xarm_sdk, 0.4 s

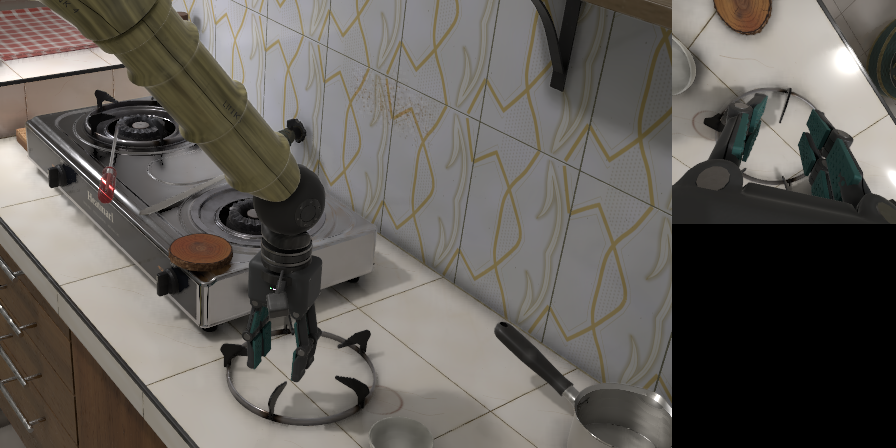R 637 -583 96, 1 0 -100, -42 91 0, 50. Camera -47 -1312 836, 64 61 -48, 72 -69 8
arm.set_servo_cartesian([636.6, -583.1, 95.5, -179.9, 0.4, -155.4])
arm.set_gripper_position(377)

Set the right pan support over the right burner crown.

arm.set_servo_cartesian([635.9, -583.5, 93.1, -179.8, 0.2, -155.0])
